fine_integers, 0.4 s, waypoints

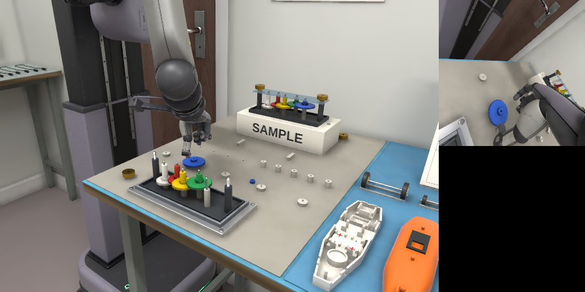R 374 -144 38, 0 0 -100, -34 94 0, 35, tips 13 6 94, 13 72 94, 6 36 62, -8 34 55. Base. Camera 822 -649 342, -55 73 -40, 80 60 0
37448,-14397,3795,-5487,30916,51,3517,1279,644,9412,1269,7202,9444,563,3641,6234,-846,3371,5549,0,0,0

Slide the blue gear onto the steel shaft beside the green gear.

37147,-14132,135,-5484,30902,14,3477,1281,649,9414,1273,7194,9451,563,3643,6245,-844,3382,5496,-21,3,0
